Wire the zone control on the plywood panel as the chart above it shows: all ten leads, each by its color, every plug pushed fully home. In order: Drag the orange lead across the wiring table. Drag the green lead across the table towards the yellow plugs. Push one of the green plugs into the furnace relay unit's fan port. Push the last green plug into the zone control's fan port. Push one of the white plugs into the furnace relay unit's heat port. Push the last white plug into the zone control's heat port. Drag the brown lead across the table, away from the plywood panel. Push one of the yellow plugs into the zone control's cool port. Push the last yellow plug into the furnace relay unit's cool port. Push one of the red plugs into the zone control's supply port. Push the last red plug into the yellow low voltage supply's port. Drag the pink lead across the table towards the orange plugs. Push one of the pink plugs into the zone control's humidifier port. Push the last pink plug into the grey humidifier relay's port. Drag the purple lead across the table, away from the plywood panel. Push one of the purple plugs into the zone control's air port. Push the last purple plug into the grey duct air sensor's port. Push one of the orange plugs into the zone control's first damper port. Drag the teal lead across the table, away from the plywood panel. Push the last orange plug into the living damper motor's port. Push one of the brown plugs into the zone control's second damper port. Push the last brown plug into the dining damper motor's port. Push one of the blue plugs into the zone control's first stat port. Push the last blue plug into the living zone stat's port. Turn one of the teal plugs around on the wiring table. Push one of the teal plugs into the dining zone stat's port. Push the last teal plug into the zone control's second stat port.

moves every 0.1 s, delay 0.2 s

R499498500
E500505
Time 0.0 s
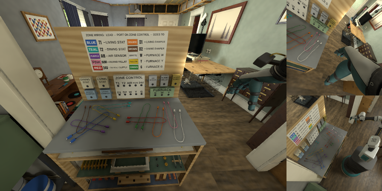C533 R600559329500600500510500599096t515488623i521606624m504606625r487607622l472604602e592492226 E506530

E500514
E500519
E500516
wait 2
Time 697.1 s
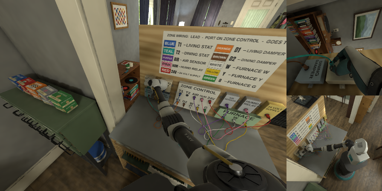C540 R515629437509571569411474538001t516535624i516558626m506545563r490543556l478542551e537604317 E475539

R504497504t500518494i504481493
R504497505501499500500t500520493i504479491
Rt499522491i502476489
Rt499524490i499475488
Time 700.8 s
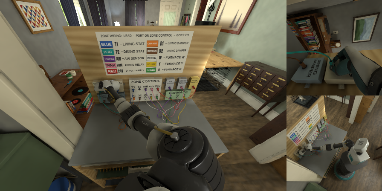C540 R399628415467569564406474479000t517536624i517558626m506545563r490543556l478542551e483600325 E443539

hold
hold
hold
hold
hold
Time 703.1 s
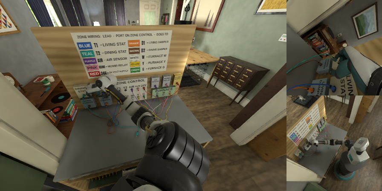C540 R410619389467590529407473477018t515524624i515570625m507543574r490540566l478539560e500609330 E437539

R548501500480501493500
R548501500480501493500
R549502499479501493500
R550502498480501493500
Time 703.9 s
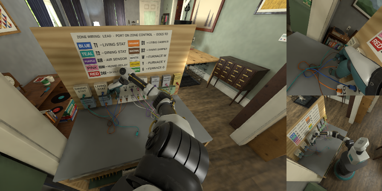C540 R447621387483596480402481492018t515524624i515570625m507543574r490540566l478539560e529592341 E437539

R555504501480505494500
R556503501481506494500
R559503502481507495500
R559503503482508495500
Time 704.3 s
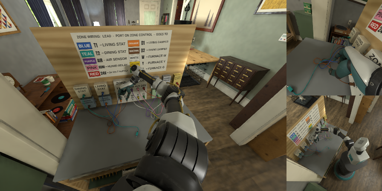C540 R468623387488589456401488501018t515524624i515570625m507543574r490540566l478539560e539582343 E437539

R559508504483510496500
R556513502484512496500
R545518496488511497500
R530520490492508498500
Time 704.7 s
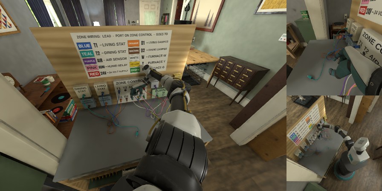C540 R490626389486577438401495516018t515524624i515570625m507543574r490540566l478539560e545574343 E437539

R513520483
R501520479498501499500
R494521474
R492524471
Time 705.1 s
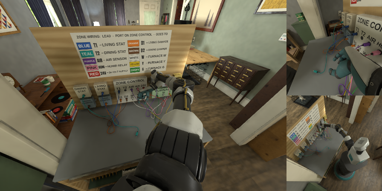C540 R500634385482571432403499525018t515524624i515570625m507543574r490540566l478539560e549572342 E437539

R492529466
R491534461
R490538458
R490539457
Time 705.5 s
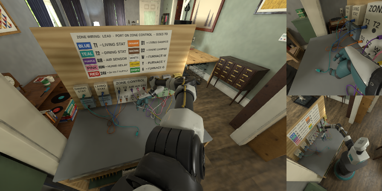C540 R497645375482571432403500525017t515524624i515570625m507543574r490540566l478539560e551568342 E437539

R490537460
R491532465
R493525472
R494518479
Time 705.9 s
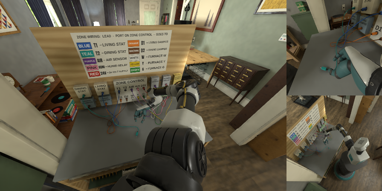C540 R493660360482571431403500525017t515524624i515570625m507543574r490540566l478539560e554572339 E437539

R496509488
R498502494
hold
hold
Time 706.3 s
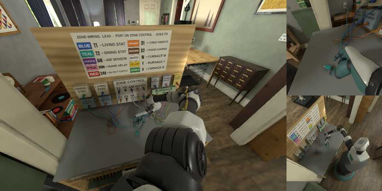C540 R491666353482571432403500525017t515524624i515570625m507543574r490540566l478539560e557578336 E437539

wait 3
R499498499
hold
hold
R499498499
hold
hold
R498504495
R497509490
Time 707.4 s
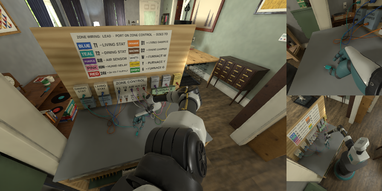C540 R491666353482571432403500525017t515524624i515570625m507543574r490540566l478539560e557578336 E437539

R496512487
R496512487
R496512489
R497512491
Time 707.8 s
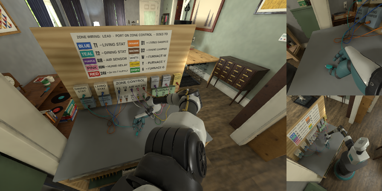C540 R491670350482571432403500525017t515524624i515570625m507543574r490540566l478539560e558582335 E437539

R498510494
R498507496
R498504498
hold
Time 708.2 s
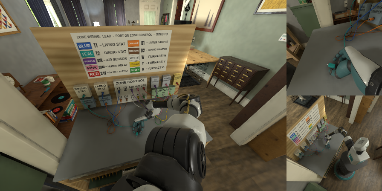C540 R490675347482571432403500525017t515524624i515570625m507543574r490540566l478539560e559588332 E437539

R500501499
Rt499503500i500497500
Rt499507499i500493499m500500498r500500498l501500498
Rt499510498i501490498m500500497r500500497
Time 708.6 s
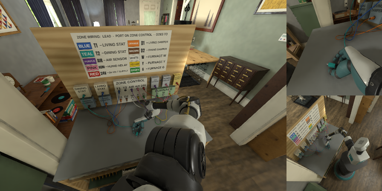C540 R489676347482571432403500525017t516524624i515570625m507543574r490540566l478539560e559590331 E437539

Rt499507498i501492498m500500497r500500497l501500497
Rt499501500i500498500m500500497r500500497
Rt498498501i499503501m500500497r500500497l500500498
Rt498496501i499505501m500500497r500501498l500501498
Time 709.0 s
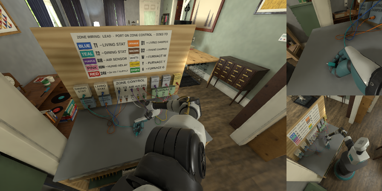C540 R490676347482571432403500525005t517532623i516561624m507543571r490540563l479539557e559590331 E437539

Rm500501499
Rt498503500i500497500m500500501r500501501l500501500
Rt499510498i501490498m499500500r499500500
Rt500517495i502484495m500500498r499501498l500500499
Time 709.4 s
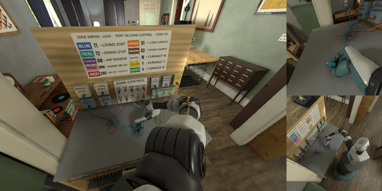C540 R489676347482571432403500525008t517531623i516563624m507544568r490541560l479540555e559590331 E437539

Rt500516495i502486495m500500497l500501498
R500495500i502486495m500500497r500501497
R500488503m500500497r500501497l500501498
R501478506t500512496i502488496m500501498l500501498
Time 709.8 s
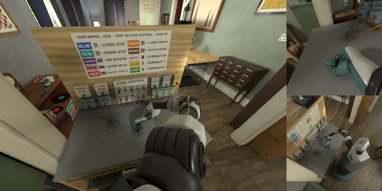C540 R489676347482571432403500525001t517535623i516558624m507544566r490542559l478541554e559590331 E437539

R503470510t500506498i501494498m500501498r500501498
R496463510498501498500t500505499i501496499l500500499
R481458509495501496500
R467457505493502493500
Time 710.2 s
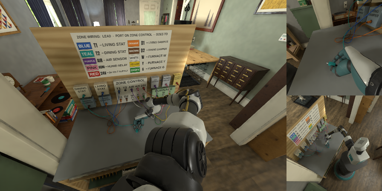C540 R490668350482571432403500525002t517535623i516558624m507545563r490543556l478542551e558581335 E437539

R459460503493503491500
R459464502494505489500t500506498i501494498
R462468506494507489500
R468472510496510489500
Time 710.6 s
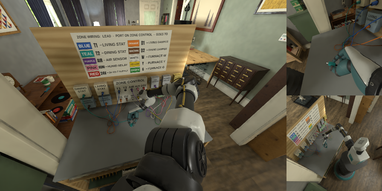C540 R479653352487566426405511527002t516535624i516559624m507545563r490543556l478542551e553568341 E437539

R471474513496512489500
R472475515498513488500
R473476515498514488500
R475477517500516489500
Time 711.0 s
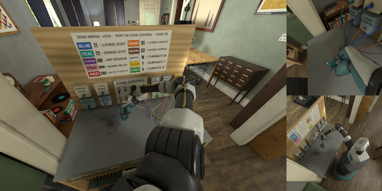C540 R467643356487564424411527538002t516535624i517559624m507545563r490543556l478542551e551567342 E437539

R478478518501518489500t501507498i501493498
R480480518502519490500t501506498i500494498
R482482517502519490500t501507498i500493498
R485484517503520491500t500506498i500494498
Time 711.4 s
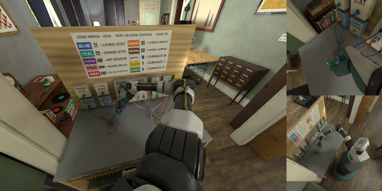C540 R457635364482567428426539555002t517535624i517559624m507545563r490543556l478542551e550572342 E437539

R487484517504520492500t500507498i501493498
R490485516505520493500t501506498i501494498
R491486514505520493500t501507498i501493498
R493486513505520494500t501506498i501494498
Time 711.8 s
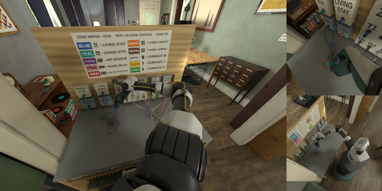C540 R452629371472572436447544573002t517535623i516559624m507545563r490543556l478542551e549576341 E437539

R494487512505520495500t500507498i501493498
R497487512506520495500t500506498i501494498
R498488511507520496500
R500489511507520496500
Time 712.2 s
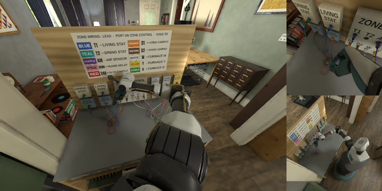C540 R449625377463578450472542586002t517535623i516559624m507545563r490543556l478542551e547580341 E437539

R502490511507520497500t500508498i501492498
R502492509505516498500t501506498i501494498
R501495505503509499500t501508498i501492498
Rt501506498i501494498
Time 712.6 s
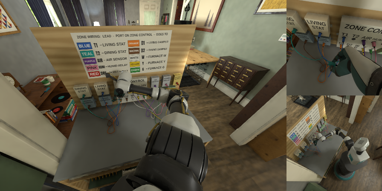C540 R449621383456584468498534594001t517535623i516559625m507545563r490543556l478542551e545586340 E437539

hold
hold
Ri501493498
hold
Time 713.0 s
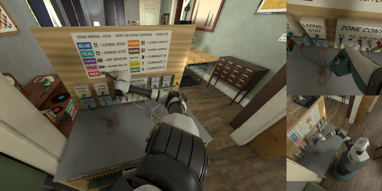C540 R449621384455584472502533594002t517535623i516559625m507545563r490543556l478542551e544588339 E437539

hold
R499499498
hold
hold
R502497504503507500500
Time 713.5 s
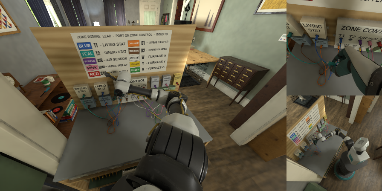C540 R449621384455584472502533594002t517535623i516559625m507545563r490543556l478542551e544588339 E437539

R504495509506515499500
R506494512508520499500
R505494512507520500500t500507498i501492497
R507496512507520500500t500509498i502490497
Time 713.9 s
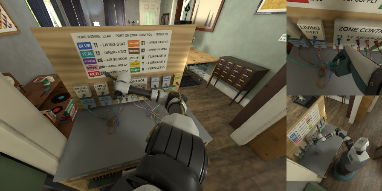C540 R450621386453586478510530595002t517535623i516559625m507545563r490543556l478542551e543590339 E437539

R508497511507521501500t500511497i502488496
R509498511507521501500t500513496i502487496
R509499510507520501500t500515494i502485494
R509499510507520500500t501517494i503483493
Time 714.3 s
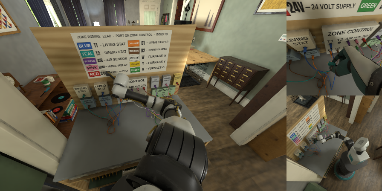C540 R453619391450586499536521591001t517535624i516558625m507545563r490543556l478542551e537600335 E437539

R510500509508520500500
R510500508508520501500
R511500507507520501500
R511499507507521501500t501514495i502486494
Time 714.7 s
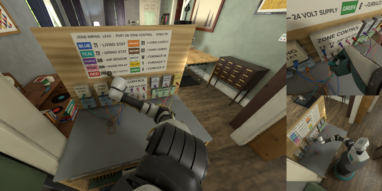C540 R457619396452585520558514580001t517536624i516558625m507545563r490543556l478542551e529610330 E437539

R510499506507521500500t501512496i502488495
R509500504507520500500t501514495i502486495
R509500503507520500500t501516494i503484494
R509499502507521500500t501514495i503486495
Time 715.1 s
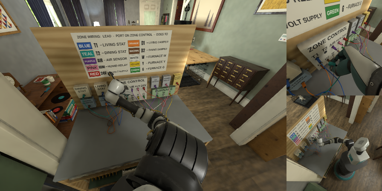C540 R461620400459582540577508563001t517536624i516558624m507545563r490543556l478542551e521616326 E437539

R509499502507521500500t500507498i501492497
R507501501508520499500t500505499i500493498
R504504504508519499500
R500514512506514499500i501494498
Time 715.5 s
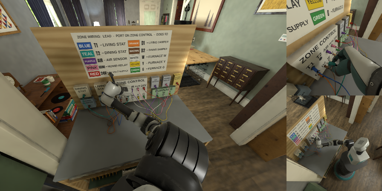C540 R465620402472577557592504540001t517536624i517558625m507545563r490543556l478542551e511620322 E437539

R496522521503507499500t500507498
R496525522t500508498i501492498
R497519517500501500500t501510497i502490497
R498510509t501512496i502488496
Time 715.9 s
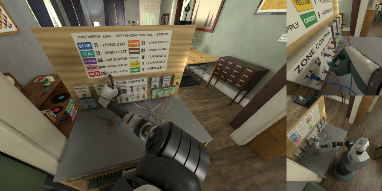C540 R467625408485573567597500523002t517534624i516558625m507545563r490543556l478542551e503620320 E437539

Rt500510497i501490497
Rt500508498i501492498
R501497498
Ri501492497
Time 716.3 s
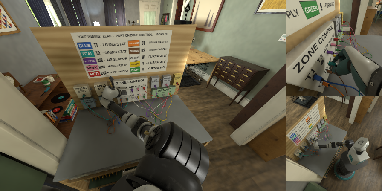C540 R465631412485573567598500521001t517535624i516558625m507545563r490543556l478542551e500619319 E437539

hold
hold
hold
hold
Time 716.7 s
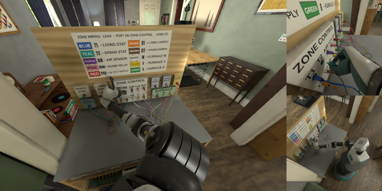C540 R466630412485573567598500522001t517535624i516558625m507545563r490543556l478542551e500619320 E437539

hold
hold
R501497499
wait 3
R500497501499499500500t500509497i501491497
R499497504497497499500t500510497
R498497507495497499500
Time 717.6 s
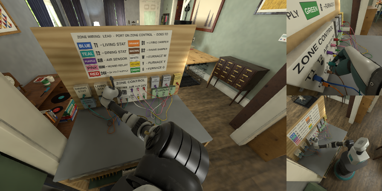C540 R466630413485573567598500522001t517535624i516558625m507545563r490543556l478542551e501619320 E437539

R498497507495497499500
R498497506
R499497505
R499498505
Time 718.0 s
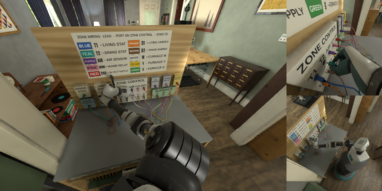C540 R465630415484577562597500525001t517535624i516558625m507545563r490543556l478542551e499617322 E437539

R499498505
R499498505500501500500
R498497504500502500500
R497497504500503500500t502511496i502489496
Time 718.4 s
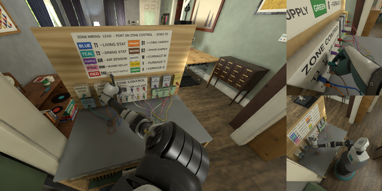C540 R464630417484577561597500526001t517535624i516558625m507545563r490543556l478542551e498616323 E437539

R497498504500504500500t502513495i502487495
R497499505501503500500t503515495i503484494
R497499505501503500500t503517494i503482493
Rt505519493i504480492
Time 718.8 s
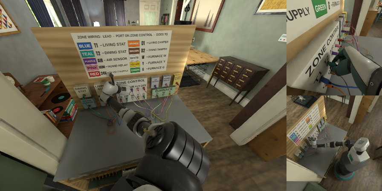C540 R464630419486578561598500522001t515536624i516558625m507545563r490543556l478542551e494614324 E437539

Rt503522491i504478490
hold
R498498503
hold
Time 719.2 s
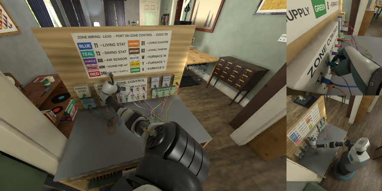C540 R464630420488578562598500519000t514537623i519558625m506545563r490543556l478542551e492613325 E437539

hold
R497500501503501501500
R497501499505502502500
R497502499505502501500
